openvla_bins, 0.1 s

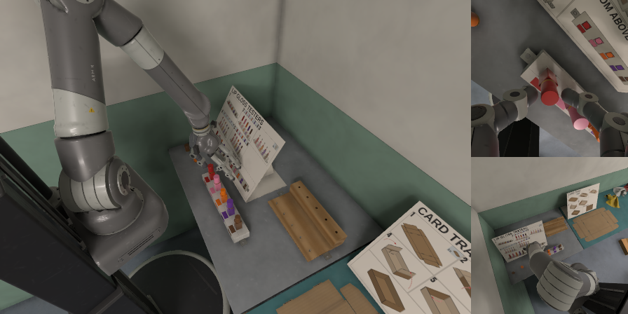R -100 34 979, 9 71 70, 92 21 -34, 30, tips 0 -27 175, 30 106 170, 0 26 178, -30 106 170. Base. Camera 831, -3 -70 -72

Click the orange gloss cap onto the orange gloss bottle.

128 126 126 128 128 128 55 128 128 128 128 134 124 128 128 128 128 131 124 128 128 128
